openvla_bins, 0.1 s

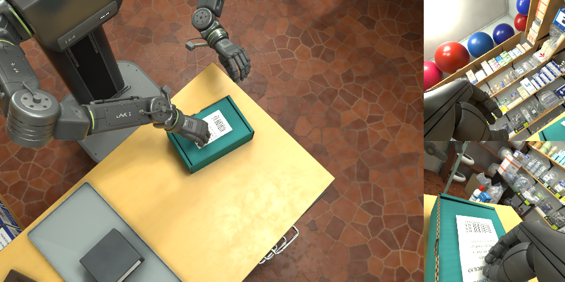R -37 -23 1189, 8 29 96, 98 17 -13, 1, tips 13 32 104, 17 47 105, 3 45 105, -11 48 102, -24 49 91. L 70 -181 1183, 36 90 26, -37 -12 92, 16, tips 13 -25 104, 18 -54 105, 3 -53 106, -11 -54 102, -23 -56 92. Base. Camera 1184, 1 -35 -94

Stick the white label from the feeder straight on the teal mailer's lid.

128 128 128 128 128 128 34 128 128 128 128 128 128 128 128 128 128 128 128 128 128 128 128 128 128 128 128 128 52 128 128 128 128 128 128 128 128 128 128 128 128 128 128 128 128 128 128
